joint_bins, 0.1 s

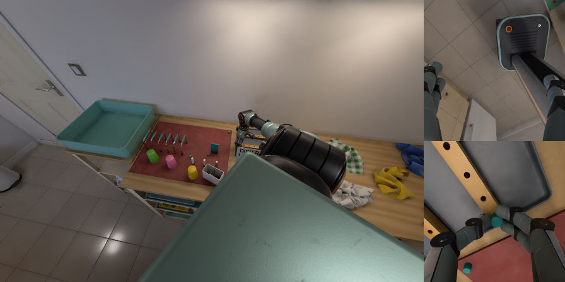R joints 1 51 54 56 -69 -121, 339 -651 907, 0 0 -100, -2 100 0, 8, tips 0 -12 146, 12 9 147, -12 15 147. L joints -50 14 133 12 -85 90, 145 259 948, -5 -4 -100, -16 -99 4, 126, tips 0 75 145, 12 -74 147, -12 -74 147. Torso joints 926. Base. Head -50 51. Camera 99 -60 1682, 40 -48 -78, -77 -64 0

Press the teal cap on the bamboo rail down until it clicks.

127 129 130 129 128 129 0 128 128 128 128 128 128 128 128 128 128 128 128 128 128 128 255 128 128 128 128 128 128 128 128 128 128 128 128 128 128 128
